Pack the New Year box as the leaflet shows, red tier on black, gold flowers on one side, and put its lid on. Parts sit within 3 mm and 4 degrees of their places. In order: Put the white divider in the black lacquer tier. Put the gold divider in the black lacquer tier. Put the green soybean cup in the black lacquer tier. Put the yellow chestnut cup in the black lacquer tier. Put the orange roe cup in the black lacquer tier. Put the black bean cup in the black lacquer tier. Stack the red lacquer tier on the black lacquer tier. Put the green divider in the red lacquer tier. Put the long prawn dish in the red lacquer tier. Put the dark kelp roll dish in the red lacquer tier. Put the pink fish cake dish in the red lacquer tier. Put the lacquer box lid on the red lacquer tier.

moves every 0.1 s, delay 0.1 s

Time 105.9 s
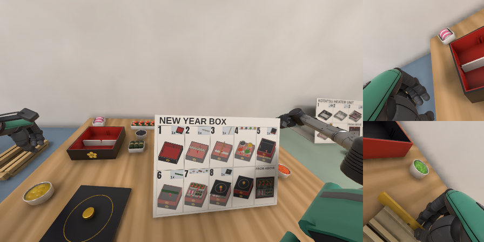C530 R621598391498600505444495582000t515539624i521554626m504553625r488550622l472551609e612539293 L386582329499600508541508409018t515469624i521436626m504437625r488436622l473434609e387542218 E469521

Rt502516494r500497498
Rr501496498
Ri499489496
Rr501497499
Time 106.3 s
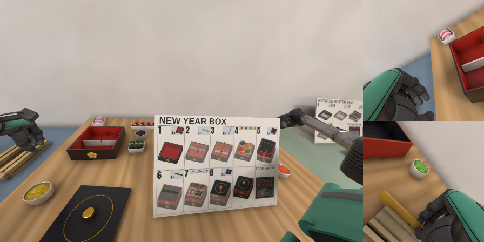C530 R621598391498600505444495582000t516539624i520554626m504552625r488549622l472551609e612539293 L386582329499600508541508409018t515469624i521436626m504437625r488436622l473434609e387542218 E469521

Rr500498499
R500494500
R500484500
R500476500
R500474500
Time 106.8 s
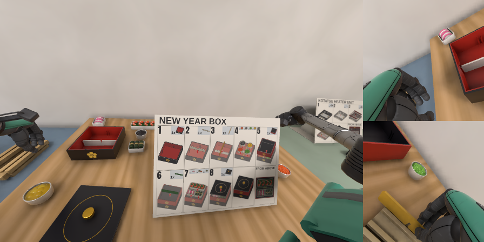C530 R621593391498600505443495582000t516539624i520554626m504552625r487549622l472551609e612539292 L386582329499600508541508409018t515469624i521436626m504437625r488436622l473434609e387542218 E469521

R500480500
R500490499
Rt500515495
hold
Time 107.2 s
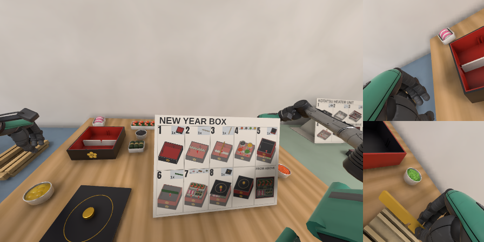C530 R621588391498600505444495582000t515539624i520554626m504552625r487549622l472551609e613538292 L386582329499600508541508409018t515469624i521436626m504437625r488436622l473434609e387542218 E469521

hold
hold
R502493497 L500491500
R504485493 L500482500
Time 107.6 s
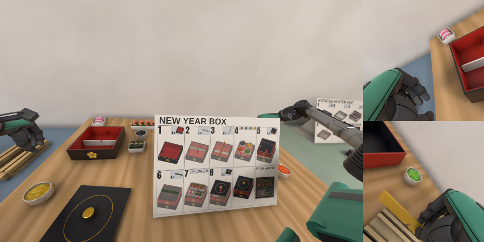C530 R622588391498600505444495582000t515539624i520554626m504552625r487549622l472551609e613538291 L386581329499600508541508409018t515469624i521436626m504437625r488436622l473434609e387542218 E469521

R508474487 L500471500
R510468482 L500467499
R511465480 L500470499
R510467482 L500479499
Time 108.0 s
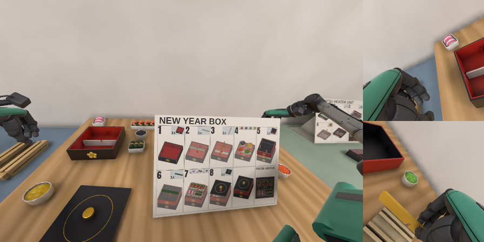C530 R625576385498600505444494582000t515539624i520554626m504552625r487549622l472551609e616537285 L386570329499600508541508409018t515469624i521436626m504437625r488436622l473434609e387538219 E469521

R508474486 L500489500
R506482491e503503497
R503491495
hold
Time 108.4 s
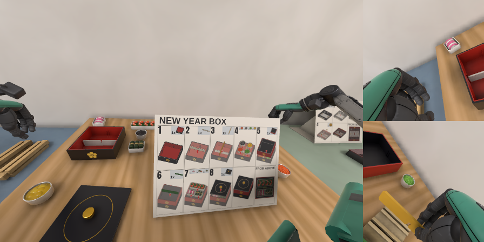C530 R628568381498600505444494582000t515539624i520554626m504552625r487549622l472551609e618537283 L386567329499600508541508409018t515469624i521436626m504437625r488436622l473434609e387537219 E469521

hold
Rt500515494i500488495m500499499
hold
B501503500
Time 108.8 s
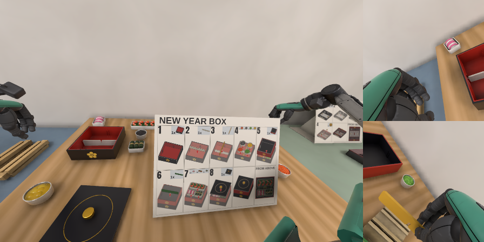C530 R628568380498600505444495582000t515539624i521554626m504553624r487549622l472551609e618537283 L386567329499600508541508409018t515469624i521436626m504437625r488436622l473434609e387537219 E469521

B505512500
B511526500
B517540500
B521551500
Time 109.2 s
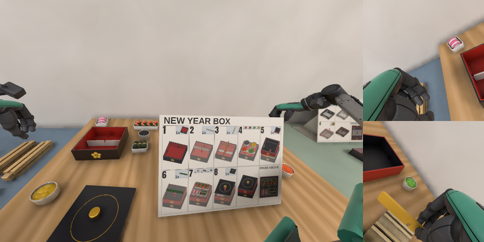C531 R627569380497600505444494582000t515539624i521554626m504553624r487550622l472551609e618537283 L386566329498600508541508409018t515469624i521436626m504437625r488436622l473434609e387537219 E469521

B524557500
B525560500
B524559500
B522554500
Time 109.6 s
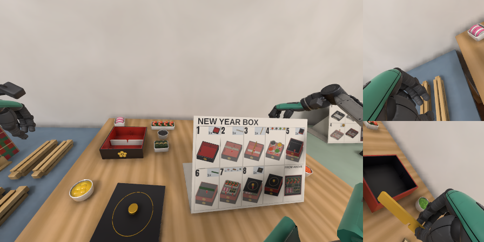C530 R628568380498600505444495582000t515539624i521554626m504553624r487550622l472551609e618537283 L386567329499600508541508409018t515469624i521436626m504437625r488436622l473434609e387537219 E469521

B519545500
B514534500
B508520500
hold
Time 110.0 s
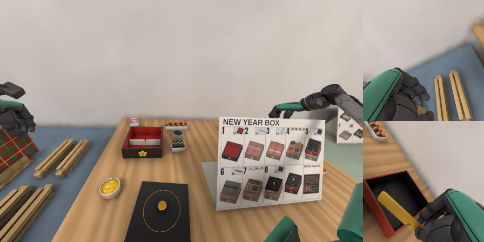C530 R628567381499600505443495582000t515539624i521554626m504553624r487550622l472551609e619537283 L386568329499600508541508409018t515469624i521436626m504437625r488436622l473434609e389537219 E469521

hold
hold
hold
hold
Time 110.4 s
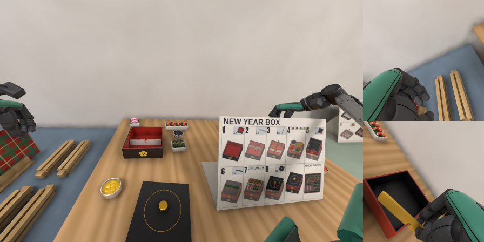C530 R628568380498600505444495582000t515539624i521554626m504553624r487550622l472551609e617537283 L386567329499600508541508409018t515469624i521436626m504437625r488436622l473434609e387537219 E469521

hold
Rm500499500r501497499
hold
hold
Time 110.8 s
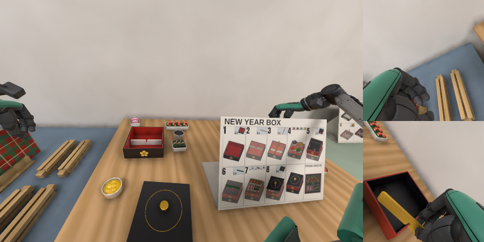C530 R627568380498600505444495582000t515539624i521554626m504553625r487550622l472551609e618537283 L386567329499600508541508409018t515469624i521436626m504437625r488436622l473434609e387537219 E469521

hold
R499491500
R500482500
R500469500
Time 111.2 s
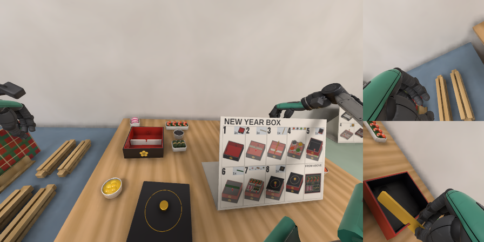C530 R627565381498600505444495582000t515539624i521554626m504553625r488550622l472551609e617537284 L386567329499600508541508409018t515469624i521436626m504437625r488436622l473434609e387537219 E469521

R501461499
R500456499
R500458499
R499467500
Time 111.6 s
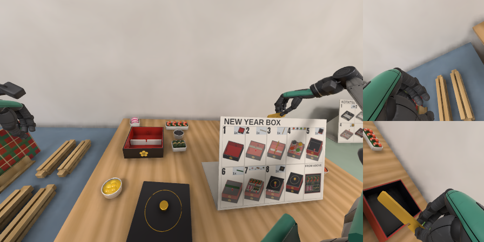C530 R628549380498600505444494582000t515539624i521554626m504553625r488550622l472551609e614534290 L386567329499600508541508409018t515469624i521436626m504437625r488436622l473434609e387537219 E469521

R500478500
R500489500
hold
hold
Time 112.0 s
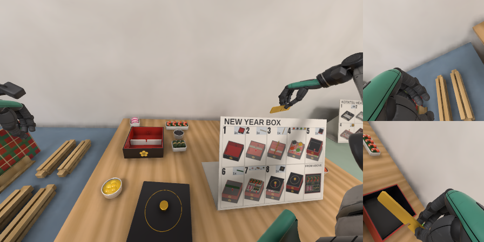C530 R627543380498600505444495582000t515539624i521554626m504553625r488550622l472551609e611532293 L386567329499600508541508409018t515469624i521436626m504437625r488436622l473434609e387537219 E469521

hold
B499503500
B496512500
B492525499
B488537499
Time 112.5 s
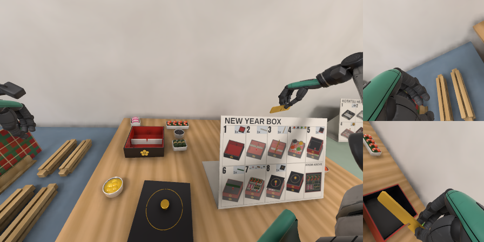C531 R627544380498600504444495582000t515539624i521554626m504553625r488550622l472551609e610532292 L386567329498600508541508409018t515469624i521436626m504437625r488436622l473434609e386537218 E469521

B485545499
B484549499
B484549498
Rm501500500r500496498 B486544498
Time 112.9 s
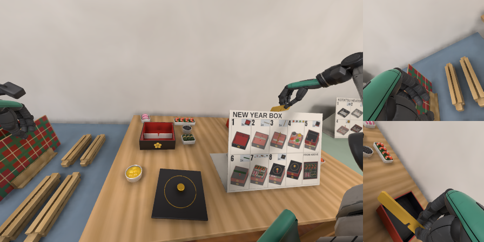C530 R627543381498600505444495582000t515539624i521554626m504553625r488550622l472551609e611532294 L386567329499600508541508409018t515469624i521436626m504437625r488436622l473434609e388537220 E469521

B489535499
B493522500
hold
hold
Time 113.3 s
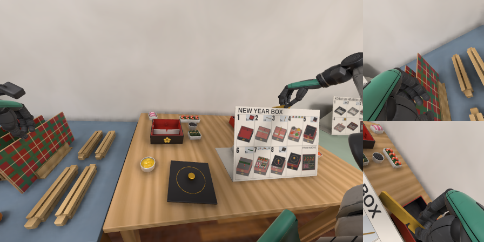C530 R627542381498600505443495582000t515539624i521554626m505553625r487549622l472551609e612532294 L386567329499600509541508409018t515469624i521436626m504437625r488436622l473434609e388537220 E469521

hold
hold
hold
hold
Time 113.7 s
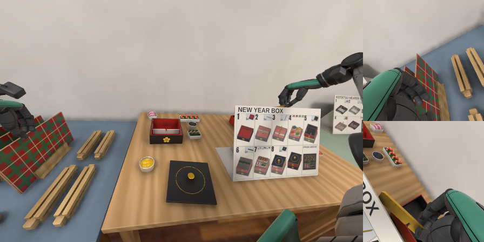C530 R627543380498600505444495582000t515539624i521554626m505553625r487549622l472551609e611532293 L386567329499600508541508409018t515469624i521436626m504437625r488436622l473434609e387537219 E469521

hold
hold
hold
hold
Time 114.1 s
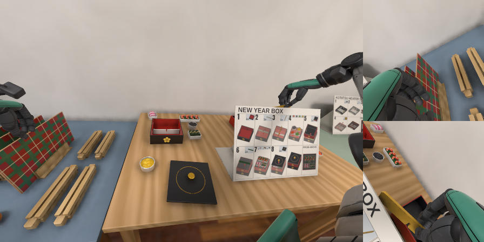C530 R627543380498600505444495582000t515539624i521554626m505553625r487549622l472551609e611532293 L386567329499600508541508409018t515469624i521436626m504437625r488436622l473434609e387537219 E469521

R491501501500503500500
R480503504500507500500
R466507507500511500500
R456510509501514501500
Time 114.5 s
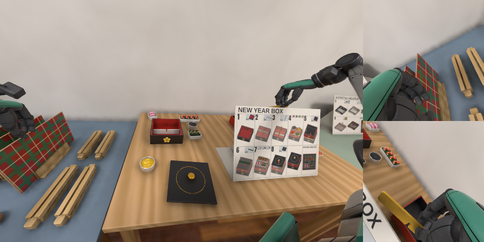C530 R621545382499600505451495587000t515539624i521554626m505553625r487549622l472551609e614534289 L386567329499600508541508409018t515469624i521436626m504437625r488436622l473434609e387537219 E469521

R448512509501516501500
R445512510501517502500
R444512511501518502500
R445513511501518501500
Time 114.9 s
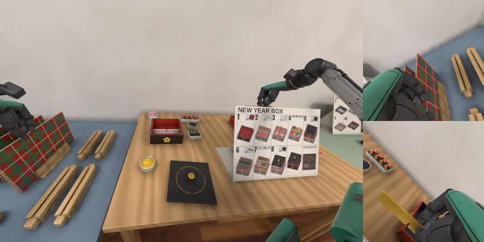C530 R602549386499600506469494595000t515539624i521554626m505553625r487549622l472551609e617535284 L386567329499600508541508409018t515469624i521436626m504437625r488436622l473434609e387537219 E469521

R446513511501518501500
R446512511501518501500
R445512511500518502500
R445513510500518501500
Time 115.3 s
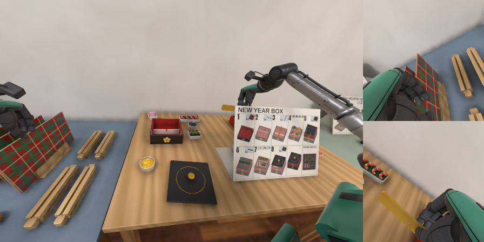C530 R578555391500600507497493600000t515539624i521554626m505553625r487549622l472551609e614535290 L386567329499600508541508409018t515469624i521436626m504437625r488436622l473434609e387537219 E469521

R445513509500518501500
R445514507501518501500
R445514505501519501500e470499533
R445515503500519500500
